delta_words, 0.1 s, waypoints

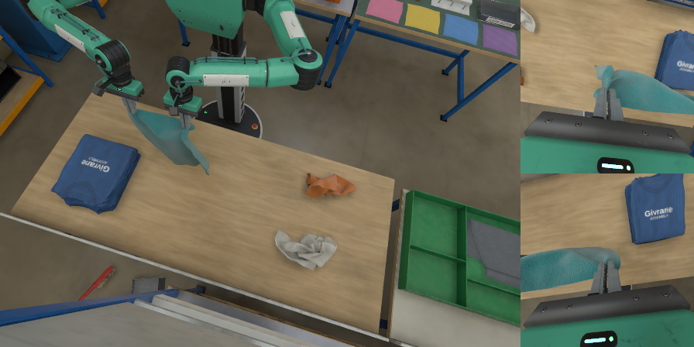R -396 827 566, -5 98 -20, -96 1 28, 4. L -199 820 508, -6 98 -21, -96 0 28, 3. Base. Camera 2123, 7 93 37, 100 -8 0

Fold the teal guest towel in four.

R left 36 down 12 near 126 tipnear 8 tipleft 3 open 2 L left 38 down 10 near 126 tipnear 8 tipleft 2 close 3 B500499500
